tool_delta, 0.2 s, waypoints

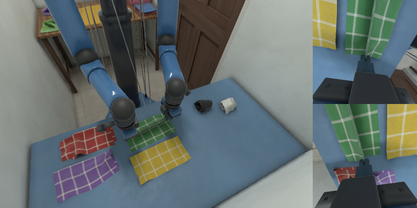R -106 618 294, -5 100 7, 47 8 -88, 2. L 74 628 401, -4 100 8, -46 -9 88, 2. Base. Camera 1444, 2 79 61, 100 -2 0

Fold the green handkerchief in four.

R500518517507500500499 L500487514494500500498 B501500500
